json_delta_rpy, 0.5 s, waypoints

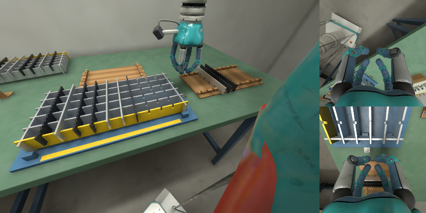R 337 -361 96, 0 2 -100, 34 -94 -2, 17, tips 0 -16 123, 15 0 123, 0 15 123, -15 0 123. L 381 370 165, 0 0 -100, 30 95 0, 27, tips 0 21 123, 20 0 123, 0 -20 123, -20 0 123. Base. Head -44 44. Camera 135 -57 268, 52 -50 -69, -70 -72 0

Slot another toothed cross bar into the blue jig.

{"right": {"position": {"x": -61.0, "y": -190.2, "z": -11.0}, "rotation": {"roll": 0.6, "pitch": -1.2, "yaw": 0.1}, "thumb": {"thumb_x": 0.0, "thumb_y": -0.3, "thumb_z": 0.1}, "index": {"index_x": 0.8, "index_y": 0.0, "index_z": 0.3}, "middle": {"middle_x": 0.0, "middle_y": 0.8, "middle_z": 0.3}, "ring": {"ring_x": -0.6, "ring_y": 0.0, "ring_z": 0.2}}, "left": {"thumb": {"thumb_x": 0.0, "thumb_y": 0.1, "thumb_z": 0.0}, "index": {"index_x": 0.1, "index_y": 0.0, "index_z": 0.0}, "middle": {"middle_x": 0.0, "middle_y": -0.1, "middle_z": 0.2}, "ring": {"ring_x": -0.4, "ring_y": 0.0, "ring_z": -0.1}}, "base": {"forward": 0.2, "left": -0.1, "turn_left": 0.0}}
